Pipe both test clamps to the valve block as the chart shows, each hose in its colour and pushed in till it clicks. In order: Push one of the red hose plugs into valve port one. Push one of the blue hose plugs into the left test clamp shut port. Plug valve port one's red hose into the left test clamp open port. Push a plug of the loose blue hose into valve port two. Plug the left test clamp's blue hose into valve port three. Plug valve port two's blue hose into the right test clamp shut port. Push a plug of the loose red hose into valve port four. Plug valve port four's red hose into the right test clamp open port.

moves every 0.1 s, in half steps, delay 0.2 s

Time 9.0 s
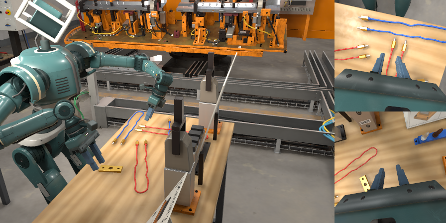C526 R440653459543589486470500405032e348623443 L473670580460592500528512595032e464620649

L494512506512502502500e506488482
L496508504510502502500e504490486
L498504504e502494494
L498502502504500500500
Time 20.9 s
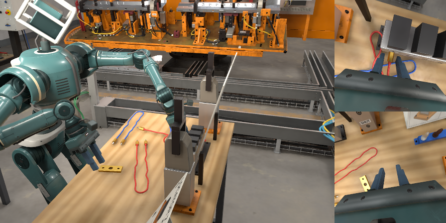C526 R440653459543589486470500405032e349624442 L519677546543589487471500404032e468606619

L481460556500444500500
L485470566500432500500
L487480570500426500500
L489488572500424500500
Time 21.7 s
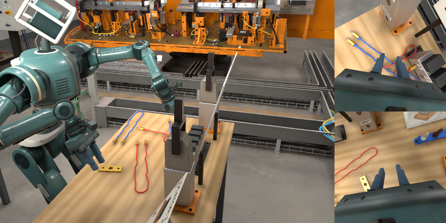C526 R440653459543589486470500405032e349624442 L512665571539589525554499416032e467597626

L491510568500424500500
L493514568500424500500
L493518562502428502500
L493522556502436502500
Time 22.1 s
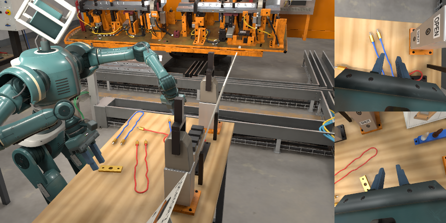C526 R440653459543589486470500405032e349624442 L510667588516589543594499465032e468600629

L493522546500448500500
L495522536500464498500
L498520524500480500500
L500516514500492500500
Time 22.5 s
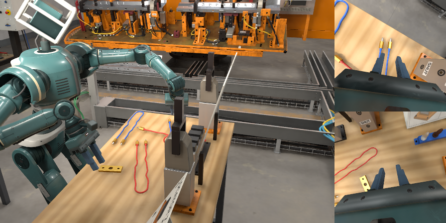C526 R440653459543589486470500405032e349624442 L509671597499589546600500502032e468603631

L500510506
L500504502
hold
hold
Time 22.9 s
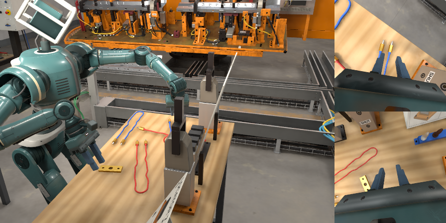C526 R440653459543589486470500405032e349624442 L508674600496589546600500508032e468605633

L500514506500502500494
L500530514e500504504
L500544520502504500500e500512506
L500546522502506500500
L500542520
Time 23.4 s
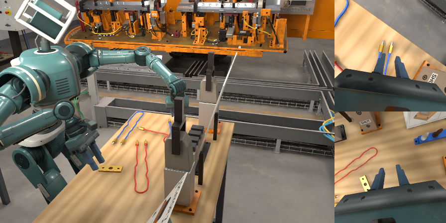C526 R440653459543589486470500405032e349624442 L508678602497589546600500507026e468607634

L502530516
L500520512
L500512508
L500506502
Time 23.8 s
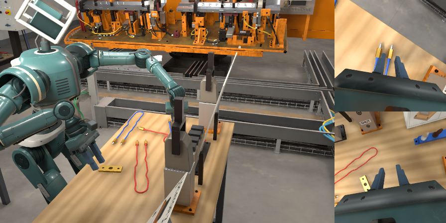C526 R440653459543589486470500405032e349625442 L508686606498588547600500504026e468610635

hold
L500500500
L500500500500500500474
hold
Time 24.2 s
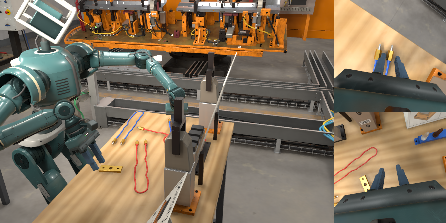C526 R440653459543589486470500405032e349625442 L508688606498588547600500504026e468611636

hold
hold
hold
hold
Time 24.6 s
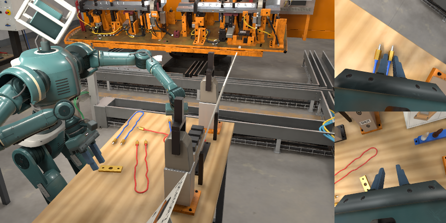C526 R440653459543589486470500405032e349625442 L508688606498588547600500504015e468611636

L500484500
L500466500500504500500
L502448500500518500500
L504442498500538502500
L508446498500558502500
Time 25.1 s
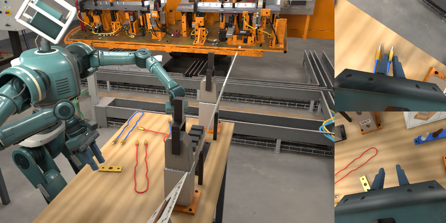C526 R440653459543589486470500405032e349625442 L508684606499588547600500503015e467609637

L512456496500572500500
L514468494500580500500
L514478492500580500500
L516488490500580500500
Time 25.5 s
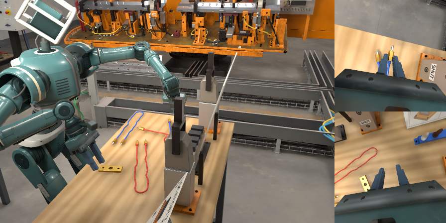C526 R440653459543589486470500405032e349625442 L510673606517588544593500464015e466601644

L516494488500580500500
L516498486500580500500e483488542
L518504484500580500500e481492544
L522508482500580500500e483506540
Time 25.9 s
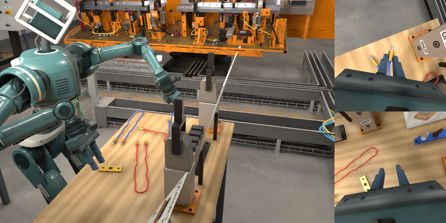C526 R440653459543589486470500405032e349625442 L513670603539588526556500417015e463598654

L524514482502578500500e485510534
L530520481502572500500
L534524481500560500500
L534524485500538500500
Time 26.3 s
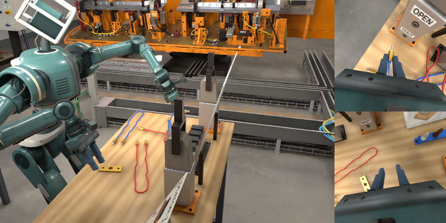C526 R440653459543589486470500405032e349624442 L518672599547588498494501400015e459598663

L532522489500516500500
L524514490
L512508494
hold
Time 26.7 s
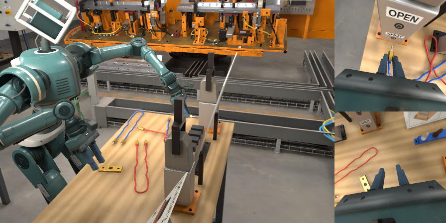C526 R440653459543589486470500405032e349624442 L526677596544589487471500404015e461601660

hold
L500500502
L502500502500502500500
hold
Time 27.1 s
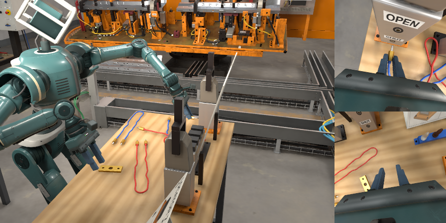C526 R440653459543589486470500405032e349624442 L527678596545588487471500404015e461602659

L500500500
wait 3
L504502500500500498500
L510502500
L512504500500498498500
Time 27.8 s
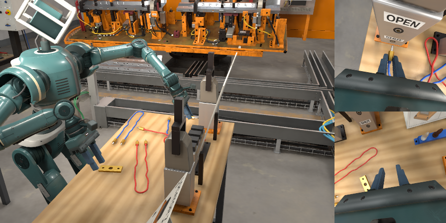C526 R440653459543589486470500405032e349624442 L527678596545588486470500405015e461602660

L510502498
L510500496
L512498496
L510498496
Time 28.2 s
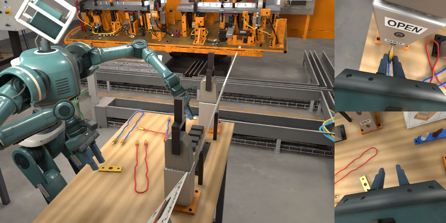C526 R440653459543589486470500405032e349624442 L529678596546588487471501404015e461602658

L510500496
L512500496
L514500496
L514500496
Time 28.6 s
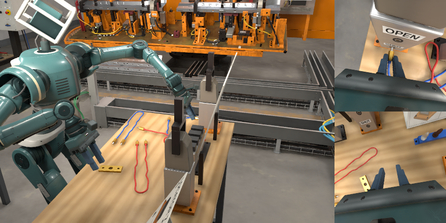C526 R440653459543589486470500405032e349624442 L531678595546588487471501404015e462603656

L514500496
L518500494
L520500494
L520498494
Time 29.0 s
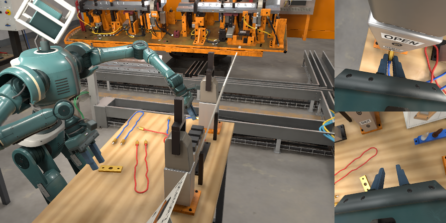C526 R440653459543589486470500405032e349624442 L533678594545588487471501404015e463603655

L522498492498502496500
L502502500500500500500
L498500500498500498500
hold
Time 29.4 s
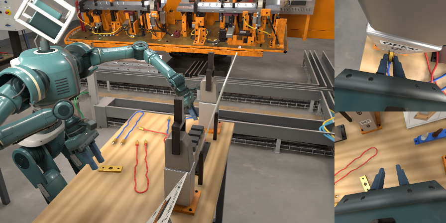C526 R440653459543589486470500405032e349624442 L534678594544589487470501404015e463604653

L498500500500500498500
hold
hold
L496498500498502498500
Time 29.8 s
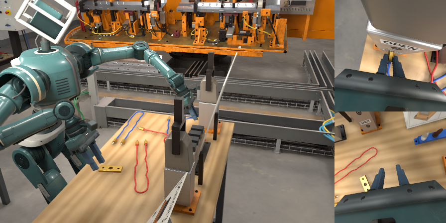C526 R440653459543589486470500405032e349624442 L534678594545588487471501404015e463604654

L494498500
hold
hold
L498498500500500500500
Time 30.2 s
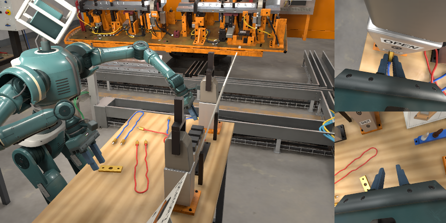C526 R441653459543589486470500405032e349624442 L534678594546587486470500405015e463604655

hold
hold
hold
L500500500
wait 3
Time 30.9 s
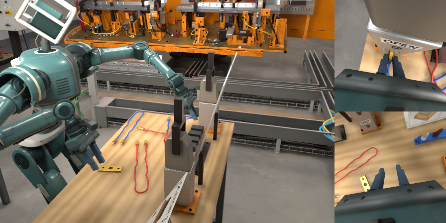C526 R440653459543589486470500405032e349624442 L534678594546587486470500404015e463604655

L498500500500500500517
L496498502
L494498502
hold
hold
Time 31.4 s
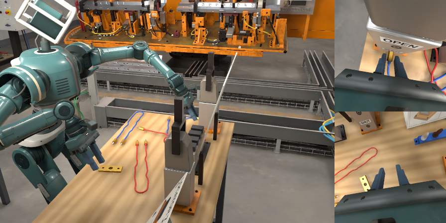C526 R440653459543589486470500405032e349624442 L533678594546587486470500405031e463603656

hold
L496494500
L482476502500498502500
L468460501500490502500
L458456501500468500500
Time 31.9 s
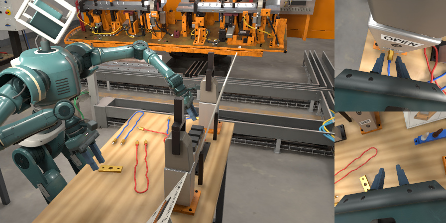C526 R440653459543589486470500405032e349624442 L532677594546588486471500404032e462602657

L450464499500444500500
L448472497500430502500
L446478495500424502500
L446486493500420502500
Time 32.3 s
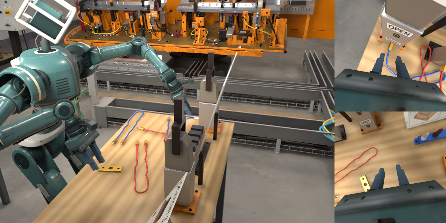C526 R440653459543589486470500405032e349624442 L524669595548588497493500400032e461598658

L446490493500420502500e515486444
L446492491498420502500
L444494491498420502500
L444500489498420502500
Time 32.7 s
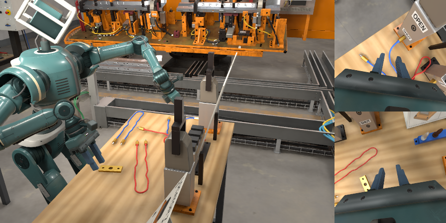C526 R440653459543589486470500405032e349624442 L513666593541588523548500412032e464595648

L444500489500422502500
L444502487500422502500
L444504487498420500500
L446506485498420500500
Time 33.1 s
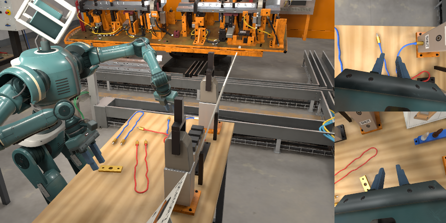C526 R440653459543589486470500405032e349624442 L499665591518589542592500461032e467597635

L446508485498420500500e502510484
L446510483498422500500
L446510483498422500500
L448514483498420500500
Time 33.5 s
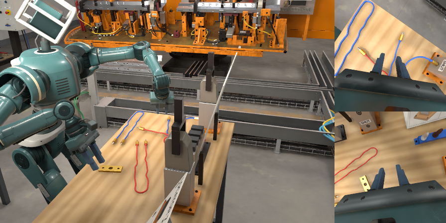C526 R440653459543589486470500405032e349624442 L488666588491589544598500519032e468599632

L452516483498422500500
L456518483500430500500
L462518487500440500500
L470520491500458500500
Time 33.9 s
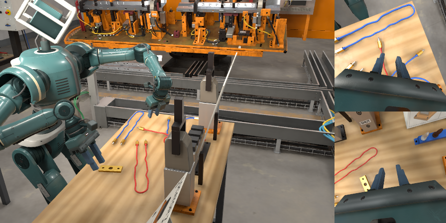C526 R440653459543589486470500405032e349624442 L477669584469590531572500570032e468604636

L478520498500474500500
L486516500500488500500
L494510500
L498504500
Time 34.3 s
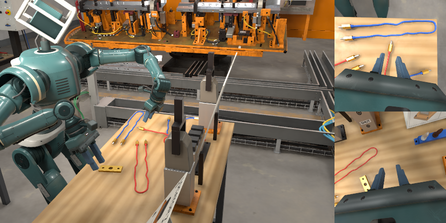C526 R440653459543589486470500405032e349624442 L471673582462590522551500586032e467606639

hold
hold
L500502502
L494516506
L488530510500502500500
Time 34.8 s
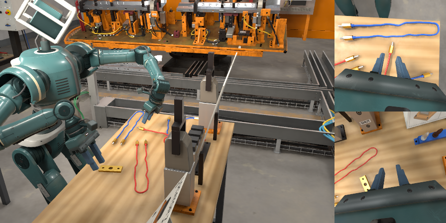C526 R440653459543589486470500405032e349624442 L470674583462590522549500587032e467606639

L484542512
L482548514500502500500
L482544512500502500500
L488534510
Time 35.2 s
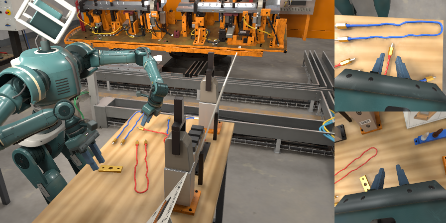C526 R440653459543589486470500405032e349624442 L468680584462590522550500587032e467609641

L492522506
L494512504
L496506502
Le500496500
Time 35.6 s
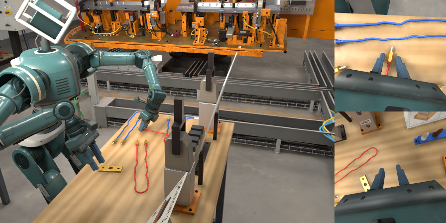C526 R440653459543589486470500405032e349624442 L465687586462590522551500586032e466613642

hold
L498504500500500500468
hold
hold
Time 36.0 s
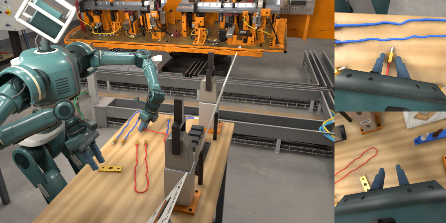C526 R440653459543589486470500405032e349624443 L465688586463590522551500586032e466612642

hold
hold
hold
hold
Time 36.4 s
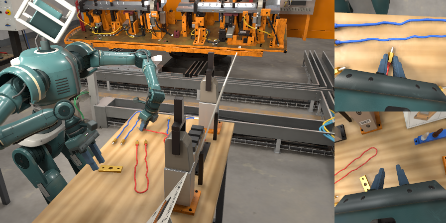C526 R440653459543589486470500405032e349624443 L465688586463590522551500586015e466612642

hold
L500486502
L504468502500504502500
L512450504500518500500
L520444508500534500500
L528444514500554500500
L536450517500568500500
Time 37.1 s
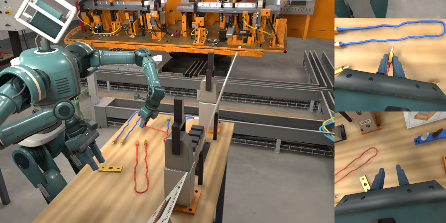C526 R440653459543589486470500405032e349624443 L466680587465590525558500581015e467607642

L542456519502574500500
L544462517502576500500
L546468517500576500500e498468494
L546472515500576500500
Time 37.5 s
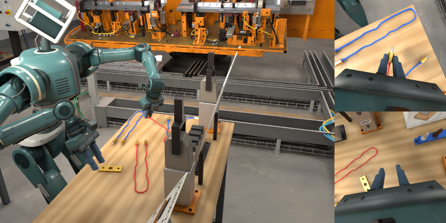C526 R440653459543589486470500405032e349624443 L473671591478590538587500549015e467603640

L548474515500576500500
L550476513502576500500
L550480511502576500500
L550482511500578500500
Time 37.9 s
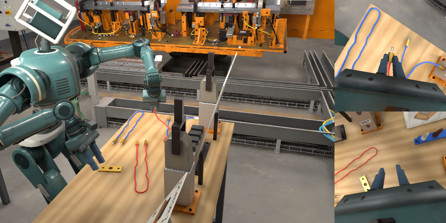C526 R440653459543589486470500405032e349625442 L483664594502590544600500495015e466597641

L550484509500578500500
L550486509500576500500
L552488507500576500500
L552490505500576500500e481492548
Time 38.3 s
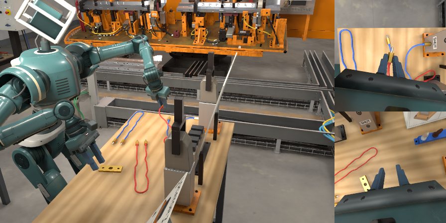C526 R440653459543589486470500405032e349624442 L495660596528590534576500436015e463593650

L552492503500576500500
L554494501500576500500
L558496501500576500500
L558502501500574498500
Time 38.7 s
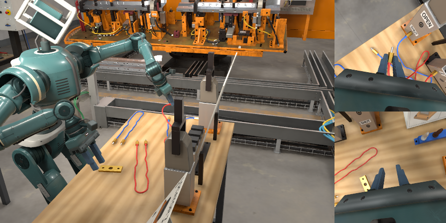C526 R440653459543589486470500405032e349625442 L505658597541590516537500407015e460593658

L556506497500566498500
L554508495500554498500
L548512495500532500500
L540514495
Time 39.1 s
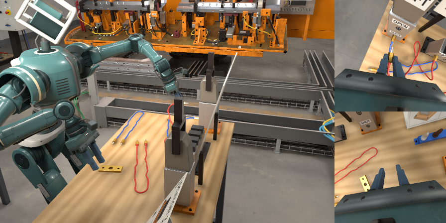C526 R440653459543589486470500405032e349625442 L519659597543590491480500402015e457597665

L526512494502502500500
L514506496
hold
hold
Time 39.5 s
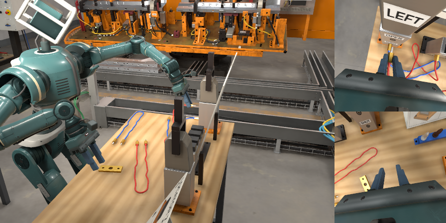C526 R440653459543589486470500405032e349625442 L527661596542590487470500405015e459598662

hold
L502500500
L506500500
L510502500
L512502500
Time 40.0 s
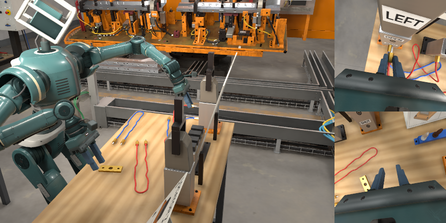C526 R440653459543589486470500405032e349625442 L527662596542590487470501404015e459598661

L512502498
L512500498498500498500e502494494
L510500498
L510500496
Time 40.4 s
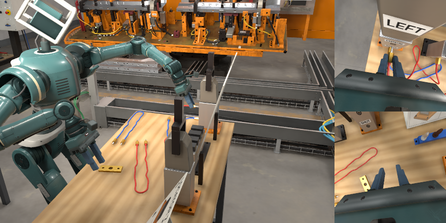C526 R440653459543589486470500405032e349625442 L530662595542590487470500404015e460598660

L510500496
L512500496
L512498496
L512498496
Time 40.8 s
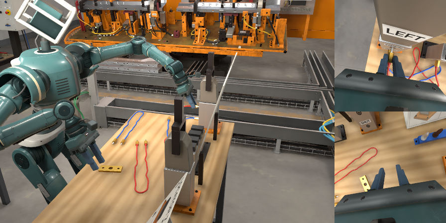C526 R440653459543589486470500405032e349624442 L532662595543589487470500404015e461598659

L514498496
L514498496
L516498496
L520500494500500498500
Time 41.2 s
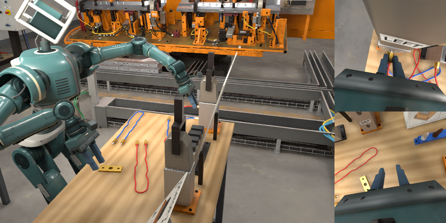C526 R440653459543589486470500405032e349624442 L533662594542590487470500404015e462599656

L522500494
L502502500500500500500
L502500500
hold
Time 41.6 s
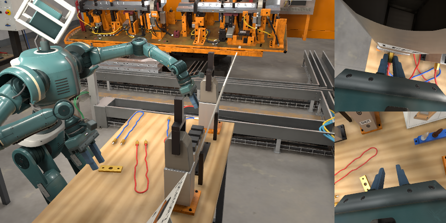C526 R440653459543589486470500405032e349624442 L535662594541590488470500405015e462599655

hold
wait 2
L502500500498500496500
L500500500
L498500502
